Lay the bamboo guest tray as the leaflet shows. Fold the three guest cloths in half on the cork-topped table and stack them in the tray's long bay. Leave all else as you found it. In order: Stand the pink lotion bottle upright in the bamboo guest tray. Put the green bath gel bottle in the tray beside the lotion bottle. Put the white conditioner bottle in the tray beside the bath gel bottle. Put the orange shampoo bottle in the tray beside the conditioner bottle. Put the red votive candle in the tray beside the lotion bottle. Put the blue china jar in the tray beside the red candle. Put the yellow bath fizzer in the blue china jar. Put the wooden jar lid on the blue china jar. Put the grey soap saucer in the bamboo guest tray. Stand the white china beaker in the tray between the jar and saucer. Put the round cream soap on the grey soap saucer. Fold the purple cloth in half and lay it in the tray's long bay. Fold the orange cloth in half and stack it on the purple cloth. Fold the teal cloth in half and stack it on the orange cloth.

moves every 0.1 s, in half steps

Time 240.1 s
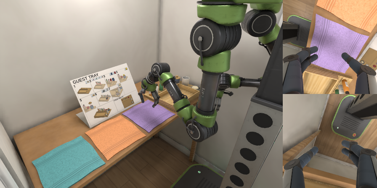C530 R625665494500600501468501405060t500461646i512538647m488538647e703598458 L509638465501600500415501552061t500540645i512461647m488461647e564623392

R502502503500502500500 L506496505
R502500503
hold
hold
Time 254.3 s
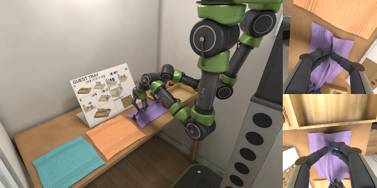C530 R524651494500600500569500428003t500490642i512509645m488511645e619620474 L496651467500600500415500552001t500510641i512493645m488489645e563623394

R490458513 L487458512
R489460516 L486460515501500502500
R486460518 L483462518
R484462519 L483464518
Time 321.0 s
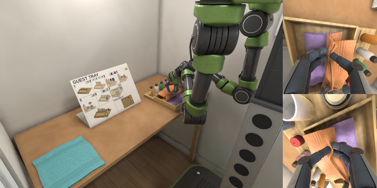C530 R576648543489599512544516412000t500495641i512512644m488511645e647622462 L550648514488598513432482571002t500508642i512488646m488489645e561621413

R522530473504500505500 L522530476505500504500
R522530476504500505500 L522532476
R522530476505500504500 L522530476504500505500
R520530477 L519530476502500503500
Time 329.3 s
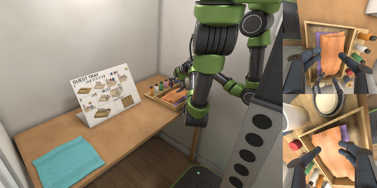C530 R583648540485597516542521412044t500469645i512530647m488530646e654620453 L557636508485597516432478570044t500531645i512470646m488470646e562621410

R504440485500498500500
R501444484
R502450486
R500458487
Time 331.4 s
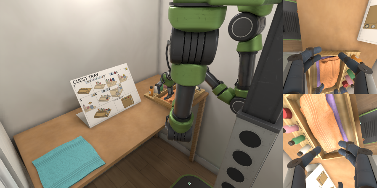C530 R557636513485598516544521413044t500469645i512530647m488530647e627621431 L531636484484597516432478570044t500531645i512470646m488470646e537621385

B500568501
B501569500
B501568500
B501567500
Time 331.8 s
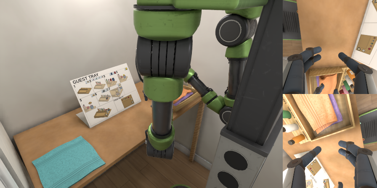C530 R536635492485598516544521413044t500469645i512530647m488530647e605621410 L509636462485597516432478570044t500531645i512470646m488470646e515621364

B500564500
B500559500
B500554501
B500548500
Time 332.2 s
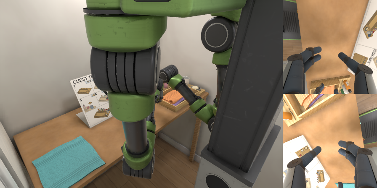C530 R516635473485598516544521413044t500469645i512530647m488530647e587621392 L490636444485597516432478570044t500531645i512470646m488470646e496621346

B500540500
B500531500
B500523500
B500514500
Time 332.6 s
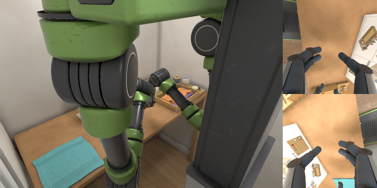C530 R506635463485598516544521413044t500469645i512530647m488530647e576621382 L479636434485597516432478570044t500531645i512470646m488470646e486621336

hold
hold
L504500502
R502500499
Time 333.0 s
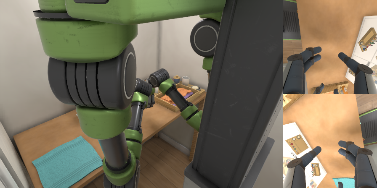C530 R505636463485598516544521413044t500469645i512530647m488530647e575621381 L479636434484597516432478570044t500531645i512470646m488470646e485621335

hold
hold
hold
hold
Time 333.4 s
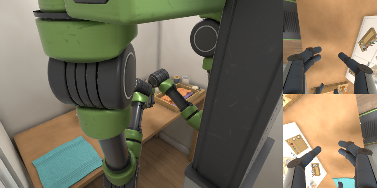C530 R505636463485598516544521413044t500469645i512530647m488530647e575621381 L478636433485597516432478570044t500531645i512470646m488470646e485621335

hold
R494500492t500494500i500506500m500506500 L490498490500498500500t500506500i500493500m500494500
R485500486500498500500t500492500i500508500m500509500 L474498479499496498500t500509500i500491500m500492500
R475502476499498498500 L458496467498494497500
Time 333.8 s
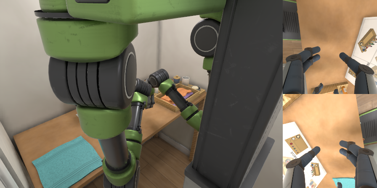C530 R505636462485598516544521413049t500466646i512533647m488532647e576621382 L478636433484597516432478570049t500534645i512467646m488467646e484622334

R464502469499496498500 L445496456498492497500t500504500
R456504461498496497500 L432496446496490495500
R447504455498494497500 L421496437498488494500
R439506448496494495500 L410494430498486494500
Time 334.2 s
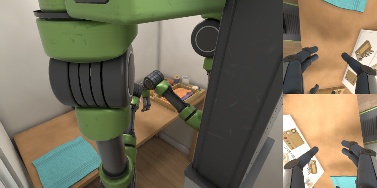C530 R498637456486598515547519414060t500461645i512538646m488538646e576621385 L467635425487598513427481566060t500539645i512462646m488462646e482622329

R431506444496492495500 L405494426495486494500
R426506438496492495500 L404494425495486494500
R422506436496492495500 L404494425495486494500
R420508433496492495500 L403494423495484494500
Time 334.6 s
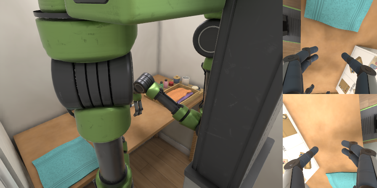C530 R486638447489599512551516415060t500461645i512538646m488538646e571622391 L451635413490599510422486561060t500539645i512462646m488462646e481623321

R420508433496492495500 L401494424496484495500
R420508433496492495500 L403494423496484495500
R421508434495492496500 L404496425495484494500
R421508434495492496500 L404496425495484494500
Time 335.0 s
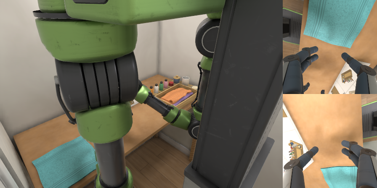C530 R473639436491599510555513417060t500461645i512538646m488538646e563623396 L435634401493599508416490554060t500539645i512462646m488462646e482623318

R423508433495492496500 L404500425495482494500
R421508434496492495500 L404502425494480495500
R421508434496492495500 L405506423494478495500
R421510434496490495500 L412510426494478495500
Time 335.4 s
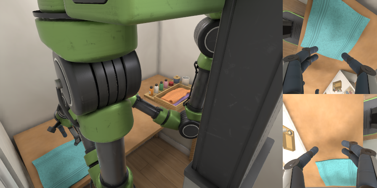C530 R459641426494600508559510420060t500461645i512538646m488538646e551622397 L419634388497600504411495544060t500539645i512462646m488462646e482623319

R421514434494490495500 L419512431495478496500
R424520435494490495500 L431510441495480496500
R424524435494492495500 L443508450496482498500
R427530435494492495500 L457506462496486498500
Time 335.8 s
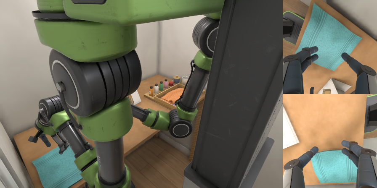C530 R446644415497600504563505423060t500461645i512538646m488538646e540620397 L407636378499600501406499534060t500539645i512462646m488462646e480623321

R426534438494490495500 L468504471497490500500
R431536441494490495500 L481502482499494498500
R437538445494490495500
R448542454
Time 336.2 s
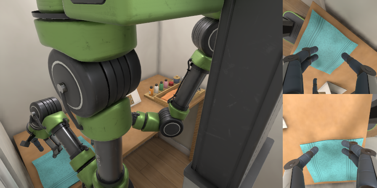C530 R435650405501600501567500426060t500461645i512538646m488538646e529617395 L402637374501600500404500529060t500539645i512462646m488462646e478623322

R460546463496494498500
R472548473
R482544483
R492538489
